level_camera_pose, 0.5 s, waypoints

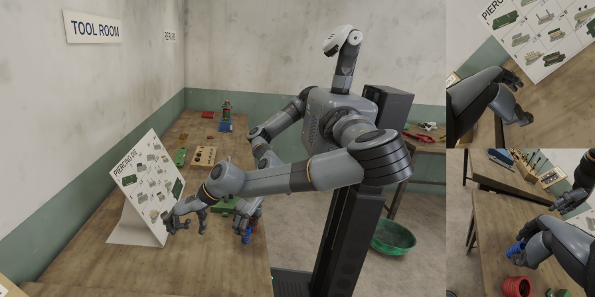R 118 582 706, 0 100 0, -74 0 -67, 32, tips 17 22 124, 26 71 124, 6 70 124, -13 40 67. L -75 523 626, 0 100 -1, 100 0 -6, 65, tips 17 -6 123, 27 -87 125, 6 -87 125, -13 -40 66. Base. Camera 633, 2 38 92, 100 -6 0
R529645427500600500426500433032t500500500i500500500m500500500r500500500 L481631407500600499600500494065t500500500i500500500m500500500r500500500 B500500500

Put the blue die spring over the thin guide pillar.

R530645427499600500426499433023t500503499i500492500m500497499 Lm500499499
